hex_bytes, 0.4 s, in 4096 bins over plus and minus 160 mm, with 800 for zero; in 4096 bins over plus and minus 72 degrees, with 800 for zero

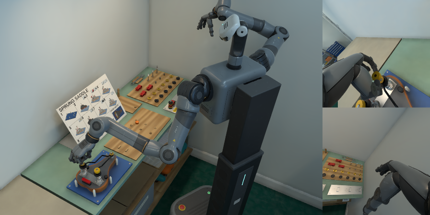R 299 787 1777, 0 100 0, -54 0 84, 96, tips 17 -13 122, 29 106 123, 6 107 125, -18 107 121. L -348 1134 1010, -2 100 0, 79 2 61, 11, tips 18 -27 108, 25 -63 109, 6 -45 63, -14 -43 56. Base. Camera 1287, 2 62 79, 100 -3 0

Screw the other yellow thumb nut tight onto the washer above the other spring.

8008008008008008000008008008008008008008008008008008008007FF80883E800821800FFF800800800800800800800800800800800800800800800
